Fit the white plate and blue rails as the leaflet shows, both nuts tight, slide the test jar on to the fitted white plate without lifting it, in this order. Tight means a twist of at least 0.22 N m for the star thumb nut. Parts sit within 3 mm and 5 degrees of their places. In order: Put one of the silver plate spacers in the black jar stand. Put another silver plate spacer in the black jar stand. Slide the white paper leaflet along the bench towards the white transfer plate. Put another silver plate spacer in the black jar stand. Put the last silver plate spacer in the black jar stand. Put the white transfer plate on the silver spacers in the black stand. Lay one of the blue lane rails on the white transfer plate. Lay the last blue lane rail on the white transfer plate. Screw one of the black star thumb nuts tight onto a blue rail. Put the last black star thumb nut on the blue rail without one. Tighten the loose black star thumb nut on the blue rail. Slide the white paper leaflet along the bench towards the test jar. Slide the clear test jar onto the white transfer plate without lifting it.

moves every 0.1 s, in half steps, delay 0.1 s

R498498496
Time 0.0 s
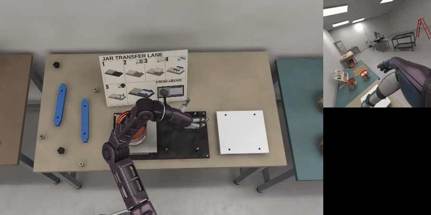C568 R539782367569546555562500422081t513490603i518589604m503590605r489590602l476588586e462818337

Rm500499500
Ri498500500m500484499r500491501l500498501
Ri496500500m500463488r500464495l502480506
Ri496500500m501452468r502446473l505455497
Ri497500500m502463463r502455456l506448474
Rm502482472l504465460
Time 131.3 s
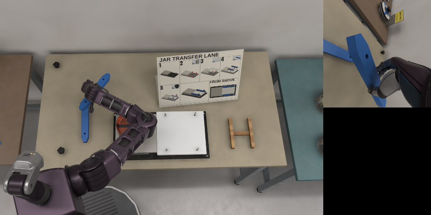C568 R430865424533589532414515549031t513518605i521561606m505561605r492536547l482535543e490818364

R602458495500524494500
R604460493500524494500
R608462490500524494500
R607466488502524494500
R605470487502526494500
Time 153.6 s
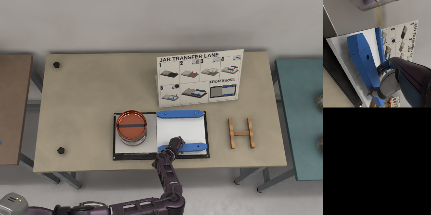C568 R533883360563577503496499600030t512517604i520559605m506559605r492536547l482535543e515805284

R498498501e500502496
R500496500
Rt506530490
hold
hold
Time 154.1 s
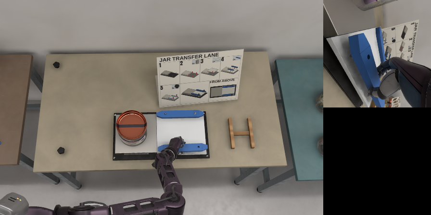C568 R533884360563578503496499600031t512516604i520559605m505559605r492536547l482535543e515805284

hold
R497492499
R497488499
R497486499
R497486499
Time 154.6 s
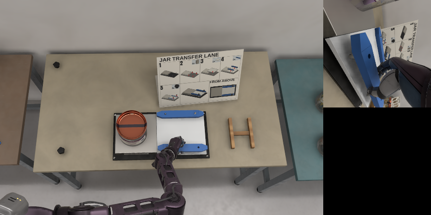C568 R533882360563577503496499600031t514516604i520559605m505559605r492536547l482535543e515804284

R498486501
R498486501
hold
hold
hold
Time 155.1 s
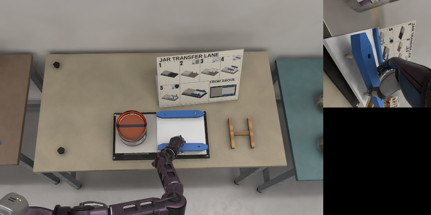C568 R533880360563577503496499600031t514516604i520559605m505559605r492536547l482535543e516802284

R497498499494496502500
R499500498491494504500
hold
Rt501530490
hold
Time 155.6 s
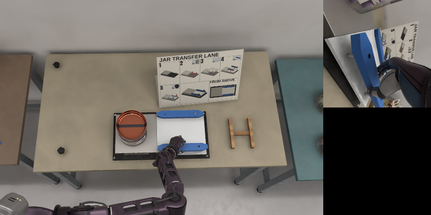C568 R533880360562579502493503600031t514516604i520559605m505559605r492536547l482535543e516801284

hold
R497498499501500502500
R498502501503500501500
R498504501503500501500
R497508499
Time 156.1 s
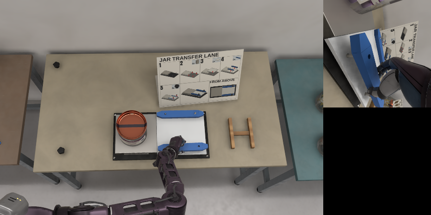C568 R533880360561579502493502600031t513516604i520559605m505559605r492536547l482535543e516801284

R497508499
R497506499
R496502500
R495502498
hold
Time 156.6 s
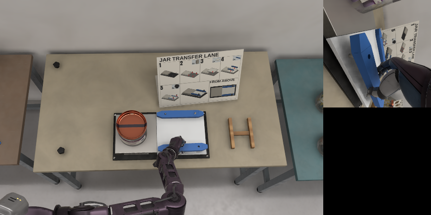C568 R533882360561579503493502600031t513516604i520559605m505559605r492536547l482535543e516803284

R499500496
R501498497
R502498499
R501500502
R500500504
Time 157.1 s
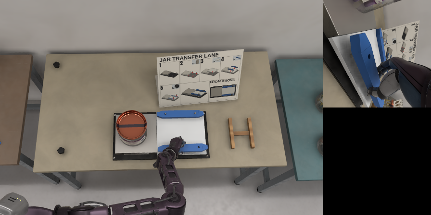C568 R533883359561579503493502600031t513516604i520559605m505559605r492536547l482535543e516803284

R497500503
hold
R494500502
R494500500
hold
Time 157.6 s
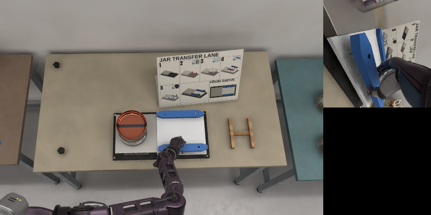C568 R533883360561579503493502600031t513516604i520559605m505559605r492536547l482535543e515804284

R495500498
R497500497
R499500496
R501500497
R502500499
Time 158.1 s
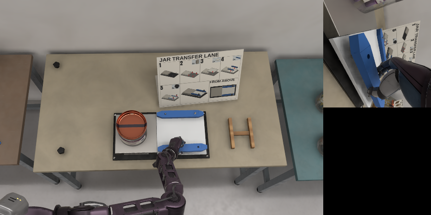C568 R533883360561579503493502600031t513516604i520559605m505559605r492536547l482535543e515804284

R501500502
R497500503
hold
R496502501
R496502500
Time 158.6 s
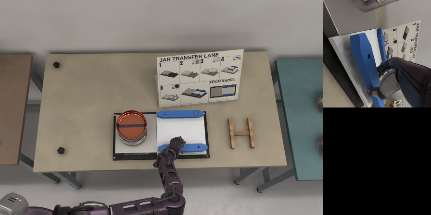C568 R533884360561579503493502600031t513516604i520559605m505559605r492536547l482535543e515805284

R495500498
R495500498
R497500499
R500504500
R500508500
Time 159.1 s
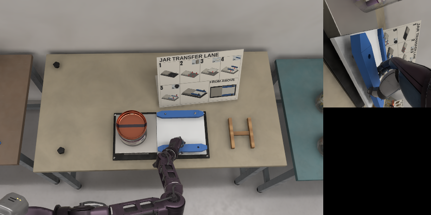C568 R533885360561579503493502600031t513516604i520559605m505559605r492536547l482535543e515805284

R497508499
R497508499
R497510499
R497512499
R498512501
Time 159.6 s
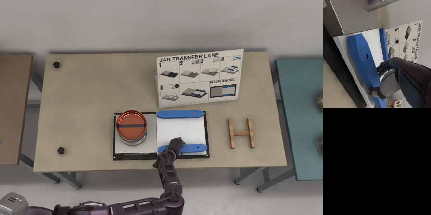C568 R533887360561579503493502600030t513516604i520559605m505559605r492536547l482535543e514807284

R498498501
hold
Rt504530490
hold
hold
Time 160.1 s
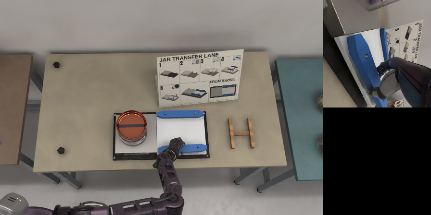C568 R533887360561579503493502600031t513516604i520559605m505559605r492536547l482535543e514808284

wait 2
R499502498
R499504498
R497506499
R498510501
R500512500
R499512498
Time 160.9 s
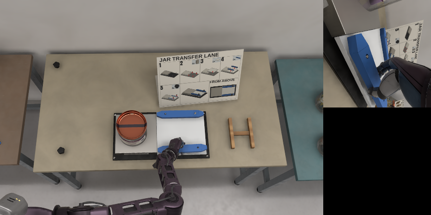C568 R533888360561579503493501600030t512516604i520559605m505559605r492536547l482535543e514808284

hold
hold
hold
R497504499500500504500
R499502498499500509500t504535487i498482494m500484494
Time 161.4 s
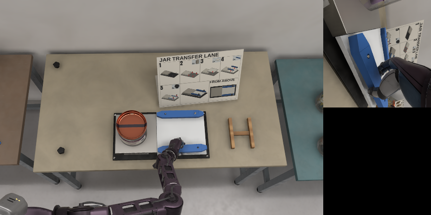C568 R533888360561579503493501600030t512516604i520559605m505559605r492536547l482535543e514809284

R500494500498500511500t504536486
R498492501498500511500i498481494m500483493
R497492499499500509500
R497496499m499483493
R497498499
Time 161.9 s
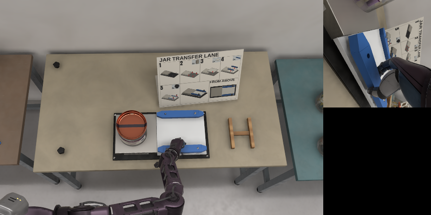C568 R533888360554584502493502600030t513516604i520559605m506559605r492536547l482535543e514807285

hold
hold
R497502499502500499500
R497506499504500499500
R497508499
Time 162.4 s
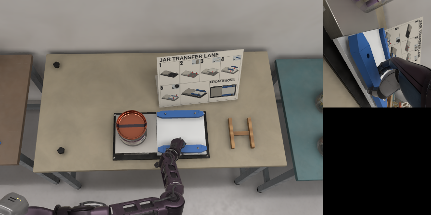C568 R533889360554584502493502600030t513516604i520559605m506559605r492536547l482535543e514807284

R497506499
R497504499
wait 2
R497506499t501520495i499491498m499491497
Rt500501500i500500501m500499500
Rt500498500i500502500m500502500
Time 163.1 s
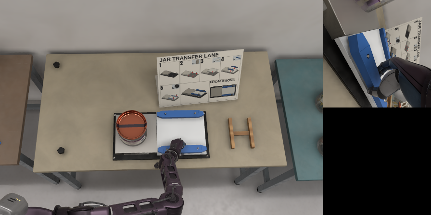C568 R533890360554584504493500600030t513516604i520559605m505559605r492536547l482535543e514808284

R500500500t500496500i500505500m501504500
R500472500t500491499i501511500m500511500r500500501l500500501
R494442496499498498500t500489499i501516499m500514500r500499504l500500503
R462436478496488501500t500493500i500510500m500509500r500499503l500499503
R427456460493478503500t500498500i500504500r500498505l501498505
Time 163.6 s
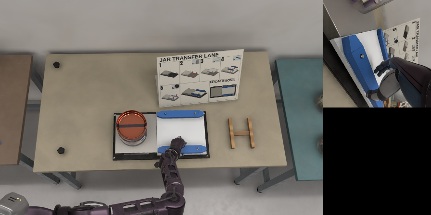C568 R533885360555584504493500600049t513507604i520569606m506569605r492536548l482535544e516804284

R402480452491474504500t500502500i500499500r500500503l501498503
R393498456489472504500t500502500l500500502
R387506462490472506500r500500502l500500501
R385508469490474506500r500499502l500500501
R380508473490474508500r500499502
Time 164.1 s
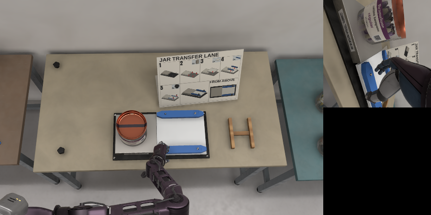C568 R511880350551586509472506596054t512506604i520572605m506572605r492535553l482534548e518793281

R380506478490476508500l500500501
R382506483490476508500l500500501
R379506487490476508500
R381506490490478508500
R380506495490478508500
